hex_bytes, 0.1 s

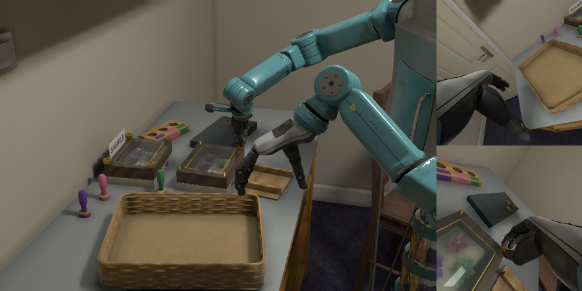R 62 678 1494, -1 100 1, 23 -1 97, 5, tips 7 39 122, 24 56 124, 5 63 125. L 99 491 885, 0 100 0, 100 0 8, 96, tips 15 12 123, 21 -106 124, 4 -106 125. Base. Camera 1547, 0 42 91, 100 1 0

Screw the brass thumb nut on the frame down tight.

8008008007FC8028BEFF4800800800800800800800800800800800800800800800000800800800800800800800800800800800800
